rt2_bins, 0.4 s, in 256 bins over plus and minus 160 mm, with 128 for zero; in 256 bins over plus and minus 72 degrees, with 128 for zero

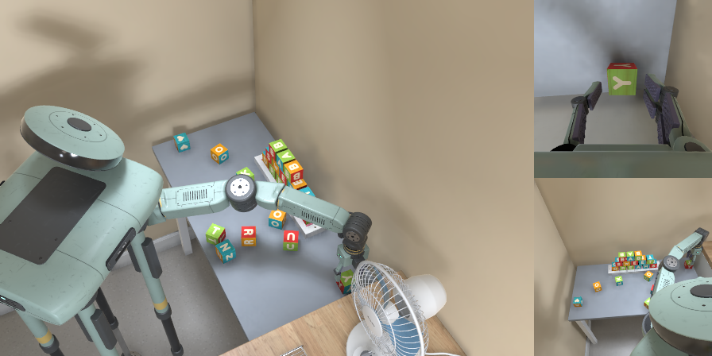R 402 -676 81, 0 0 -100, 71 -71 0, 68. Camera -559 -819 1620, 60 27 -75, 39 -92 -1

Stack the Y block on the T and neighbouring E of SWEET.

0 128 128 103 128 128 128 111
